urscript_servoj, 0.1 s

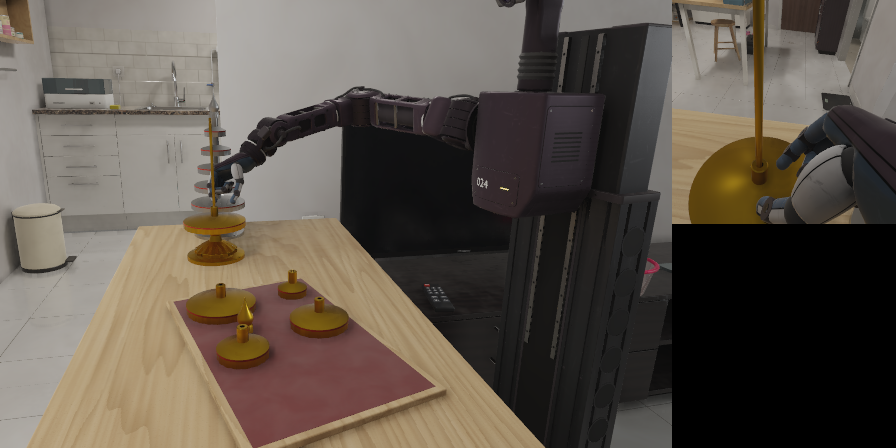R joints 110 74 -122 92 -88 29 -127, 564 -350 126, 23 52 -82, 92 -40 0, 16, tips 12 19 104, 13 59 105, 6 37 62, -9 34 55, -18 33 49. Torso joints 526. Base. Camera 764 722 372, -39 -88 -27, -92 40 2
servoj([1.9221, 1.2958, -2.1228, 1.6059, -1.5428, 0.4978, -2.2092])
rq_move(205)
set_thumb([0.012, 0.019, 0.104])
set_index([0.013, 0.059, 0.105])
set_middle([0.006, 0.037, 0.062])
set_ring([-0.009, 0.034, 0.055])
set_little([-0.018, 0.033, 0.049])
set_torso([0.526])
set_base([0.000, 0.000, 0.0000])

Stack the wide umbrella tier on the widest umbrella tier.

servoj([1.9940, 1.3949, -2.1081, 1.7776, -1.6887, 0.5911, -2.0695])
rq_move(204)
set_middle([0.006, 0.036, 0.062])
set_ring([-0.009, 0.034, 0.056])
set_base([0.000, 0.000, 0.0002])
